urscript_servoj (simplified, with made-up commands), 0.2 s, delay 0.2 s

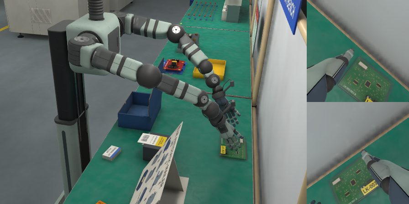R joints 85 17 57 50 20 -15 40, 686 -79 127, 21 88 -44, 47 -48 -74, 24, tips 49 86 62, 22 119 83, 3 126 88, -15 118 85. L joints 88 7 44 53 16 -7 63, 680 21 116, 32 -83 -45, -39 -55 74, 25, tips 47 -87 62, 23 -121 82, 4 -129 86, -15 -122 82. Torso joints 836. Base. Camera 644 -1406 940, -20 86 -47, 97 24 2
right: servoj([1.4758, 0.2990, 1.0028, 0.8743, 0.3530, -0.2648, 0.7059])
right: rq_move(179)
right: set_thumb([0.049, 0.086, 0.062])
right: set_index([0.022, 0.119, 0.083])
right: set_middle([0.003, 0.126, 0.088])
right: set_ring([-0.015, 0.118, 0.085])
left: servoj([1.5376, 0.1156, 0.7766, 0.9278, 0.2767, -0.1196, 1.1047])
left: rq_move(176)
left: set_thumb([0.047, -0.087, 0.062])
left: set_index([0.023, -0.121, 0.082])
left: set_middle([0.004, -0.129, 0.086])
left: set_ring([-0.015, -0.122, 0.082])
set_torso([0.836])
set_base([0.000, 0.000, 0.0000])

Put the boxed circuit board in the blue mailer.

right: servoj([1.3528, 0.2098, 0.9821, 0.6436, 0.2899, -0.3408, 0.6924])
right: rq_move(177)
right: set_thumb([0.047, 0.087, 0.062])
right: set_index([0.022, 0.121, 0.081])
right: set_middle([0.003, 0.129, 0.086])
right: set_ring([-0.014, 0.121, 0.081])
left: servoj([1.4109, 0.0121, 0.7585, 0.7044, 0.2446, -0.1893, 1.0842])
left: rq_move(177)
left: set_thumb([0.047, -0.087, 0.063])
left: set_ring([-0.014, -0.121, 0.082])
set_base([0.000, 0.000, -0.0002])
